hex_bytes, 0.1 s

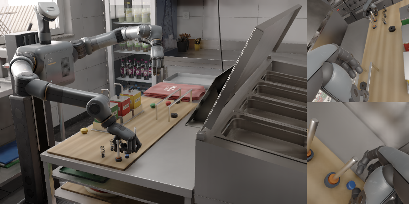R -116 614 1244, 1 100 0, 96 0 -28, 15, tips 18 25 108, 26 68 109, 6 44 75, -13 40 67. L 3 409 1796, -1 100 1, -16 -1 99, 36, tips 17 -21 124, 26 -73 124, 6 -73 124, -13 -40 67. Base. Camera 649, -1 31 95, 100 2 0

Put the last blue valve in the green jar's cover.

8037FD846800800800D8C800800800800800800800800800800800800800800800800800800A04800800800800800800800800800800800800800800800
